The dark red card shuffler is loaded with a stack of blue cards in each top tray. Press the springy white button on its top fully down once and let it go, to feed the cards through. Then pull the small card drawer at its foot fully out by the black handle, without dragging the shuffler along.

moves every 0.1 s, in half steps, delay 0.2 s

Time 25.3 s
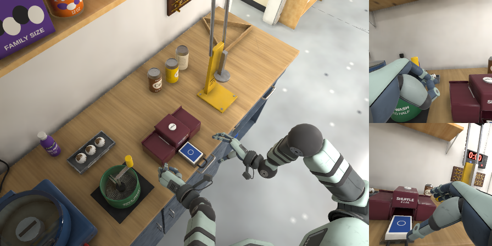C558 R543746371417554513478446581081t513490603i518589604m503589605r489590602e590666339 L496731347489559580591538484003t516468590i514443608m505462580r491468569e512673249

Lt499512498i502490497m500484500r500473500
Lm500491500r500488498
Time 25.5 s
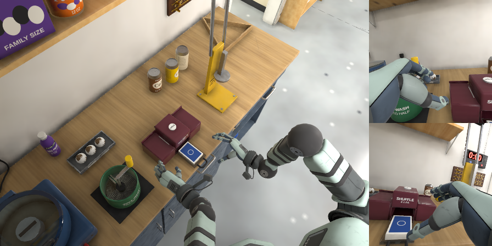C558 R543746371417554513478446581081t513490603i518589604m503589605r489590602e590666339 L496731347489559580591538484062t513499605i516421607m503428605r490438602e512673249

Lr500493499
Lm500498500
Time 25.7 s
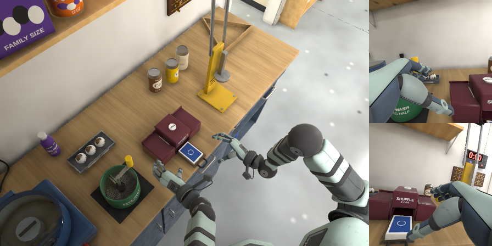C558 R543746371417554513478446581081t513490603i518589604m503589605r489590602e590666339 L496731347489559580591538484080t513508604i517415606m503415606r489417603e512673249

Lr500499500
hold
